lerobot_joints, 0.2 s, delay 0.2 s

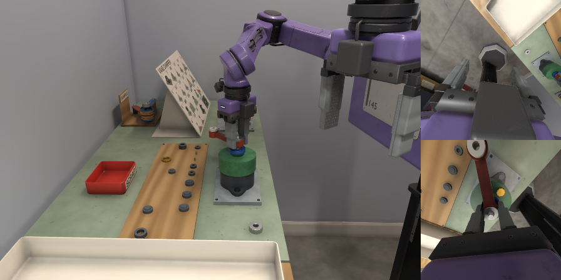R joints 111 47 70 116 -49 -96 -28, 443 -153 132, -1 1 -100, -85 -52 0, 32. L joints 152 67 60 118 73 134 -159, 375 282 332, 0 0 -100, 38 -92 0, 94. Torso joints 776. Base. Camera 616 648 500, -11 -91 -41, -99 14 -3
{"right_j1.pos": 111.3, "right_j2.pos": 47.5, "right_j3.pos": 69.8, "right_j4.pos": 115.7, "right_j5.pos": -49.4, "right_j6.pos": -95.9, "right_j7.pos": -27.9, "right_grip.pos": 34, "left_j1.pos": 152.3, "left_j2.pos": 67.4, "left_j3.pos": 60.4, "left_j4.pos": 117.6, "left_j5.pos": 73.1, "left_j6.pos": 134.1, "left_j7.pos": -158.6, "left_grip.pos": 100, "t1.pos": 775.6, "forward.pos": 0.0, "left.pos": 0.0, "turn_left.pos": 0.0}

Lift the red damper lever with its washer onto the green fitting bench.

{"right_j1.pos": 118.5, "right_j2.pos": 48.7, "right_j3.pos": 69.8, "right_j4.pos": 116.0, "right_j5.pos": -41.5, "right_j6.pos": -100.8, "right_j7.pos": -24.8, "right_grip.pos": 24, "left_j1.pos": 152.2, "left_j2.pos": 67.4, "left_j3.pos": 60.4, "left_j4.pos": 117.6, "left_j5.pos": 73.1, "left_j6.pos": 134.1, "left_j7.pos": -158.5, "left_grip.pos": 100, "t1.pos": 775.7, "forward.pos": 0.0, "left.pos": 0.0, "turn_left.pos": 0.0}
